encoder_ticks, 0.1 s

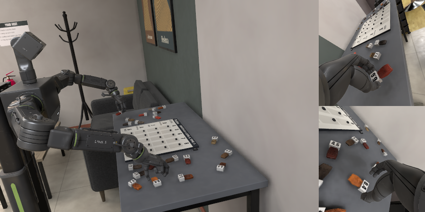R joints 99 71 -123 94 78 -29 20, 546 -390 31, 0 0 -100, 98 19 0, 52, tips 13 7 105, 20 72 106, 5 72 105, -8 34 55, -18 33 50. L joints 109 86 -131 84 132 -51 -75, 437 476 35, 0 0 -100, -63 78 0, 23, tips 13 -20 105, 20 -55 105, 5 -55 105, -8 -34 51, -17 -33 46. Torso joints 736. Base. Camera 472 -1252 602, 13 94 -31, 98 -17 -11
3176,2858,649,3118,2939,1714,2278,52,13,7,105,20,72,106,5,72,105,-8,34,55,-18,33,50,3284,3032,560,3008,3554,1464,1197,23,13,-20,105,20,-55,105,5,-55,105,-8,-34,51,-17,-33,46,736,0,0,2048

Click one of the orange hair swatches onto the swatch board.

3175,2857,649,3117,2940,1714,2278,52,13,7,105,20,71,106,5,72,105,-8,34,56,-18,33,50,3295,3030,577,3074,3506,1466,1255,8,15,-43,97,19,-44,102,5,-44,100,-8,-34,49,-17,-33,44,736,0,0,2048
